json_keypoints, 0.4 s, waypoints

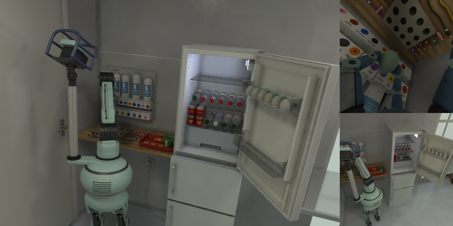R 618 90 282, 35 -22 -91, 14 97 -19, 97, tips 0 -45 146, 97 56 127, -9 8 147. Base. Camera -1557 -305 925, 95 -6 -31, -4 -100 7
{"arm": {"points": [576.6, 116.9, 391.7, 609.9, 33.2, 293.3, 626.3, 146.7, 271.5], "thumb": [0.0, -44.9, 146.3], "index": [97.0, 56.1, 127.1], "middle": [-8.7, 8.3, 147.2]}, "base": [0.0, 0.0, 0.000]}

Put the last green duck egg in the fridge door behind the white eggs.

{"arm": {"points": [485.5, 80.8, 508.2, 533.8, 4.2, 414.4, 538.7, 103.5, 391.4], "thumb": [0.0, -35.7, 145.0], "index": [97.6, 56.4, 126.5], "middle": [-5.2, -2.1, 143.4]}, "base": [-0.1, -0.1, 0.000]}
